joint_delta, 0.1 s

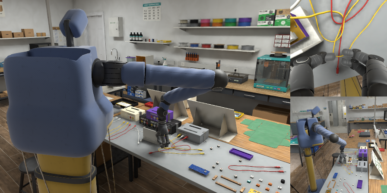R joints 77 78 -115 129 -61 -25 -79, 414 -454 47, 0 0 -100, -82 -57 0, 14, tips 0 -19 159, 15 18 160, -15 18 160. Torso joints 904. Base. Camera -1071 -642 890, 93 19 -30, 20 -98 -1

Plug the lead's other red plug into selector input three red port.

R483485496514508476524501i500500500m500500500
